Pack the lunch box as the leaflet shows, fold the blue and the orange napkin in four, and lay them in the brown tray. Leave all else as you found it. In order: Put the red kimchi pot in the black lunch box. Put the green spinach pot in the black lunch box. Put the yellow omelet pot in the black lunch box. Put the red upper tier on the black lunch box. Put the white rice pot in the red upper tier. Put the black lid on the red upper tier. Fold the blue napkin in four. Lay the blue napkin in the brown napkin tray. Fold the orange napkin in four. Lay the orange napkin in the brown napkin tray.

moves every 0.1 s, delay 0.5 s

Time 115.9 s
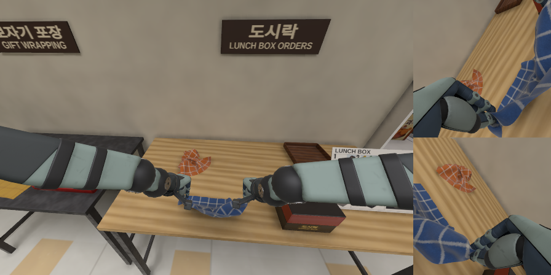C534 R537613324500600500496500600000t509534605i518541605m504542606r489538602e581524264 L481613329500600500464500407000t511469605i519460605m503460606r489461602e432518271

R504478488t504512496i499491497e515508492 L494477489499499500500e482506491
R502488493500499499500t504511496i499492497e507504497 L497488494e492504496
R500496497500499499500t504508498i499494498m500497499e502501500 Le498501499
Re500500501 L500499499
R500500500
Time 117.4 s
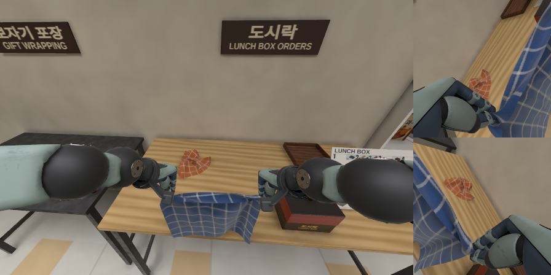C534 R541595312500600500487500599000t509533605i518541605m503542606r489538602e598528252 L475594317500600499467500406000t511469605i519460605m503460606r489461602e411521260

R501546498t504509497i500493497e491516528 L501546498
R501542505501500500500e493523530 L500542505502500500500e513520530
R501537515503500500500i499494498e498528527 L500537515503500500500
R502529526505500501500e501530521 L501529527504500499500
R502522535506500501500t504511497i498494498e505529516 L502523535505500498500
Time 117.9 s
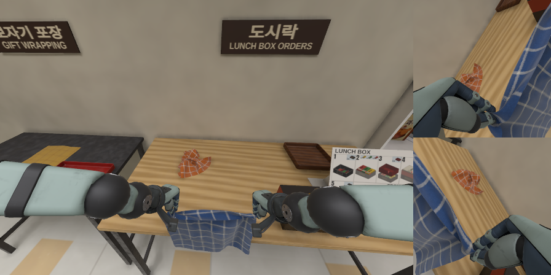C534 R540620311499600500487500599000t509533605i518541605m503542606r489538602e596535265 L474618316500600500467500406000t511469605i519460605m503460606r489461602e412531277

R503519540506500501500t504512496i499493497m501496498 L501519539506500498500
R503518541506500501500t505513496i499492497 L501518541507500498500
R503517542507500501500t505515495i499491496m501495497 L502517543507500497500
R503516543508500501500t505516494i498490495 L502517543507500497500
R503514544509500502500 L502514544508500497500
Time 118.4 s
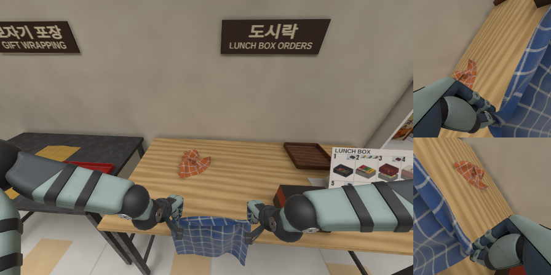C534 R541638322499600505487494599000t509533605i518540605m503542606r489538602e595548277 L475637327502600506467506406000t511469605i519460605m503460606r489461602e415544291

R503511545510500502500 L503511544509500497500
R503508545511500502500 L503509544510500497500
R502507545511500502500e492523511 L502507544511500496500
R502506545512500502500 L503506545511501496500
R502506545512500502500 L503506546511501496500
